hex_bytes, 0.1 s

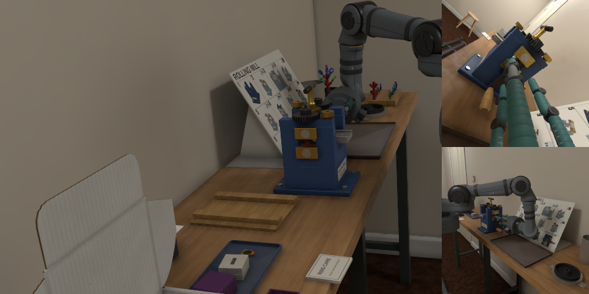R 235 393 1450, -39 3 -92, -2 -100 -2, 52. Base. Camera 511, -3 28 96, 99 12 0

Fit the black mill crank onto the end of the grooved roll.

8048BC73489E7FF818973800800800
